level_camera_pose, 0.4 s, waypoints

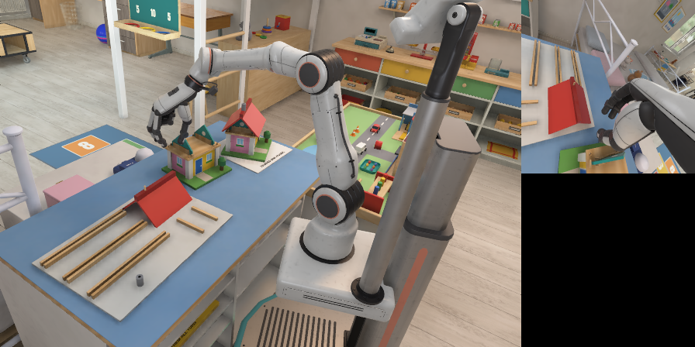R -246 626 1158, 1 100 -1, -94 1 -34, 36, tips 21 38 176, 34 95 178, 9 95 178, -14 57 94, -30 56 84. Base. Camera 819, 5 53 84, 100 -9 0
R438656539501600499406501466036t500500500i500500500m500500500r500500500l500500500 B500500500

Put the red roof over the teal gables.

R435663521500600500401500515035i499499500r500500501
